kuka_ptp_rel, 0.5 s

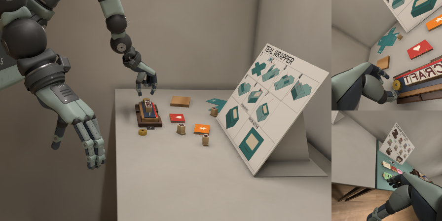R joints 149 64 40 115 69 10 -28, 484 -380 175, 0 0 -100, 94 -34 0, 81, tips 13 -10 103, 18 89 104, 3 90 105, -11 90 102. L joints 144 11 -14 131 18 20 28, 421 379 68, -1 1 -100, -71 -70 1, 22, tips 12 -15 104, 13 -63 105, 5 -36 63, -8 -34 55. Torso joints 673. Base. Camera 738 -972 461, -17 93 -31, 98 19 4

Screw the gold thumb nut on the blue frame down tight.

R: PTP_REL {A1 0.04, A2 0.07, A3 -0.01, A4 0.01, A5 0.01, A6 0.01, A7 -0.04}
L: PTP_REL {A1 -2.99, A2 -6.21, A3 4.80, A4 -4.10, A5 9.27, A6 -13.86, A7 24.02}
L: GRIP(22.4)
